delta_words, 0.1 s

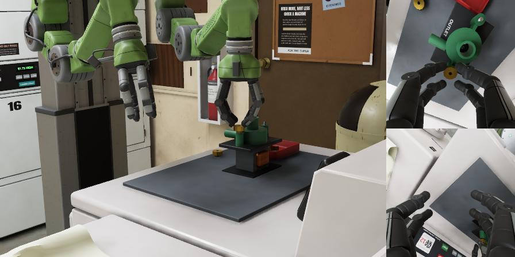R -110 200 1060, 18 95 -25, 1 25 97, 68, tips 18 -42 147, 18 42 147, -18 42 146, -18 -42 147. L 101 239 1157, 0 100 0, 97 0 -25, 13, tips 18 15 147, 18 -14 147, -18 -15 147, -18 15 147. Base. Camera 378, 0 22 98, 100 2 0

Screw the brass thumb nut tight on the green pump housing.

R right 0 open 1t500499500m500501500r500499500 L right 0 ccw 30 close 1t500500500i500499500m500500500r500500500 B500500500
